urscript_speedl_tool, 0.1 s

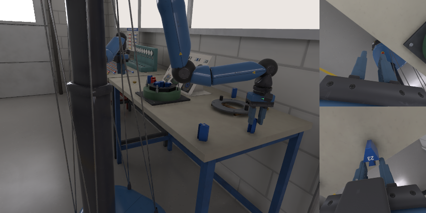R 420 339 799, 0 100 0, 100 0 0, 30. L -253 270 1406, 0 100 0, 81 0 -58, 28. Base. Camera 402, 1 34 94, 100 -4 0

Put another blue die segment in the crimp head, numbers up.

speedl(in_tool([0.000, 0.000, 0.000, 0.00, 0.00, 0.00]), a=5) # right
rq_move(235) # right
speedl(in_tool([0.000, 0.000, 0.000, 0.00, 0.00, 0.00]), a=5) # left
rq_move(178) # left
set_base([0.000, 0.000, 0.00])
